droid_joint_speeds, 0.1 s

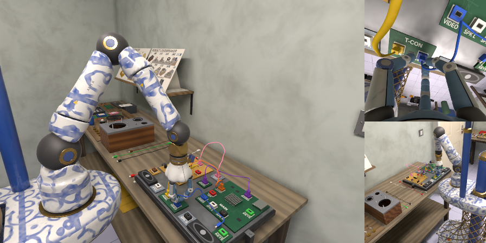R joints -15 29 -47 129 40 35 37, 380 -150 90, 3 0 -100, -15 -99 -1, 18, tips 0 -32 147, 8 5 147, -8 5 147. Torso joints 565. Base. Camera 17 -637 588, 57 75 -33, 80 -60 2

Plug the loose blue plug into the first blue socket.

[0.00, 0.00, 0.00, 0.00, 0.00, 0.00, 0.00, 0.91, 0.000, 0.000, 0.000, 0.000, 0.000, 0.000, 0.000, 0.000, 0.000, 0.000, 0.000, 0.000, 0.00]
